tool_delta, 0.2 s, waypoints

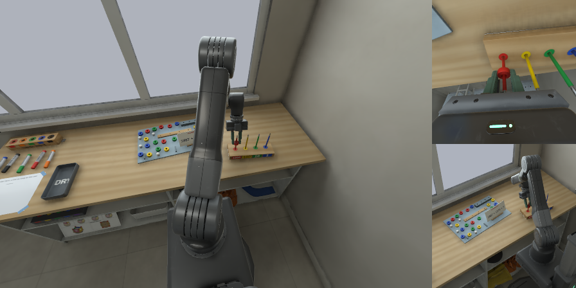R 112 668 597, 3 90 -43, 100 0 9, 27. Base. Head -11 49. Camera 764, 0 75 66, 100 0 0

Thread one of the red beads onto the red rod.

R514501530500500500473 B500500500 E501500
